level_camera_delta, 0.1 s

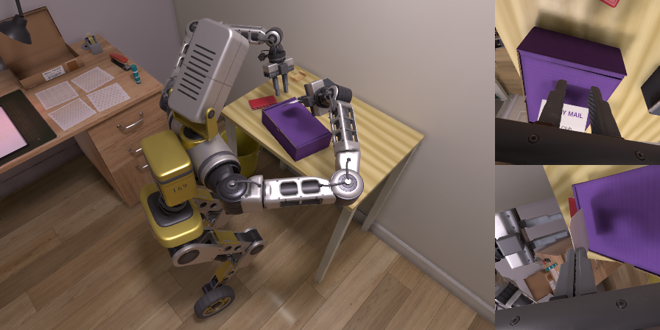R 187 751 916, -39 62 69, 31 79 -53, 0. L 128 809 1039, 18 93 -32, 87 0 49, 28. Base. Camera 940, -1 77 63, 100 1 0

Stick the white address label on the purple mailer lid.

R500519498500500500501 L500500500 B500500500
